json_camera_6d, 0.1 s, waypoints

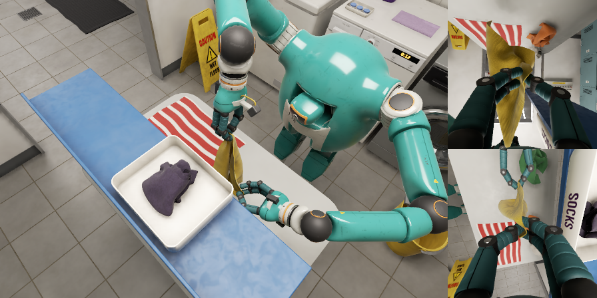R 9 -39 718, -7 71 70, -69 47 -55, 0, tips 0 -4 145, 12 0 146, -12 0 146. L 56 127 823, -69 -23 69, -65 62 -44, 2, tips 0 10 146, 12 -7 147, -12 -11 147. Base. Camera 1809, 2 -55 -83
{"right": {"position": [0.009, -0.039, 0.718], "rotation": [0.721, 0.524, -0.454, -0.690, 0.474, -0.548], "gripper": 0.000, "thumb": [0.000, -0.004, 0.145], "index": [0.012, 0.000, 0.146], "middle": [-0.012, 0.000, 0.146]}, "left": {"position": [0.056, 0.127, 0.823], "rotation": [0.321, 0.751, 0.577, -0.651, 0.617, -0.442], "gripper": 0.002, "thumb": [0.000, 0.010, 0.146], "index": [0.012, -0.007, 0.147], "middle": [-0.012, -0.011, 0.147]}, "base": [0.000, 0.000, 0.000]}

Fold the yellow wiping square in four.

{"right": {"position": [0.011, -0.046, 0.743], "rotation": [0.721, 0.532, -0.444, -0.688, 0.478, -0.545], "gripper": 0.000, "thumb": [0.000, 0.026, 0.123], "index": [0.012, -0.022, 0.131], "middle": [-0.012, -0.025, 0.131]}, "left": {"position": [0.085, 0.119, 0.816], "rotation": [0.359, 0.772, 0.525, -0.649, 0.610, -0.455], "gripper": 0.000, "thumb": [0.000, 0.002, 0.145], "index": [0.012, 0.000, 0.147], "middle": [-0.012, -0.003, 0.147]}, "base": [0.000, 0.000, 0.000]}
